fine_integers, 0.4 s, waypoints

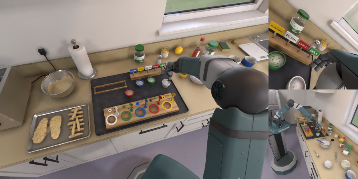R 568 406 110, 0 0 -100, 80 60 0, 68, tips 15 5 125, 24 88 125, 6 88 126. Base. Head 40 55. Camera -4 220 738, 44 37 -82, 64 -77 0
56790,40595,10964,-13990,-28122,-60,6812,1466,530,12459,2351,8840,12529,618,8845,12568,0,0,0,6956,9539

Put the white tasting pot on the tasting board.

56731,40566,9982,-13982,-28128,-87,6813,1475,539,12461,2347,8859,12529,612,8802,12562,1,0,3,6954,9538
